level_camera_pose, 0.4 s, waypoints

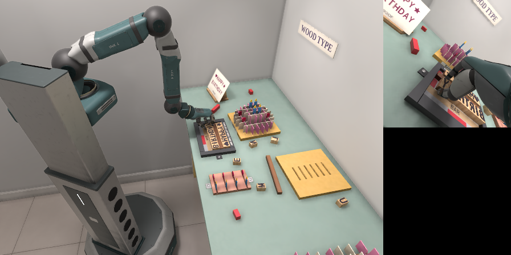R 40 793 918, 26 96 8, 94 -27 19, 15, tips 15 26 124, 15 67 125, 7 46 63. Base. Camera 824, -4 66 75, 100 5 0
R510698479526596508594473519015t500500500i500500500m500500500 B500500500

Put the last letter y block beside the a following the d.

R510698480526596508594473519017t500498500i500502500
